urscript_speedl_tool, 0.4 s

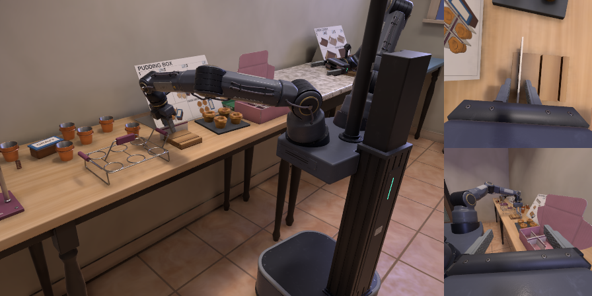R 480 351 1612, -91 7 -41, -42 -11 90, 110. L -203 551 1317, 25 94 24, 69 0 -72, 30. Base. Camera 598, 1 44 90, 100 -3 0

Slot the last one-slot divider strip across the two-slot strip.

speedl(in_tool([0.000, 0.000, 0.000, 0.00, 0.00, 0.00]), a=5) # right
rq_move(0) # right
speedl(in_tool([0.001, 0.001, -0.001, 0.00, 0.00, -0.02]), a=5) # left
rq_move(255) # left
set_base([0.000, 0.000, 0.000])
